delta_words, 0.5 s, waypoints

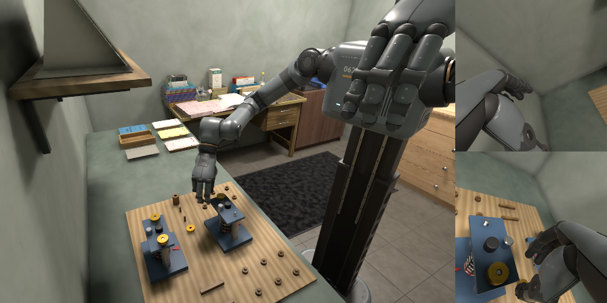R -58 520 649, 0 100 -1, -25 -1 -97, 41, tips 17 18 124, 26 76 125, 6 76 124, -13 40 67. L 191 88 297, 0 100 0, 76 0 65, 96, tips 17 13 122, 29 -106 123, 6 -107 125, -18 -107 121. Base. Camera 674, 1 48 88, 100 -1 0

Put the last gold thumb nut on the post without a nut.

R left 54 down 70 near 16 ccw 29 open 1t500500500i500501500m500501500r500500500 L near 1 tipaway 0 B500500500
